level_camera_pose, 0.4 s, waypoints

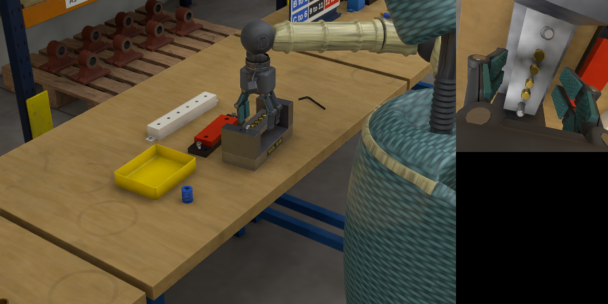R 55 960 1782, 0 100 0, -87 0 50, 76. Base. Camera 1051, -1 51 86, 100 3 0
R514740696500600500413500550076 B500500500

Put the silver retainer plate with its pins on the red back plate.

R514741696500600500413500550076
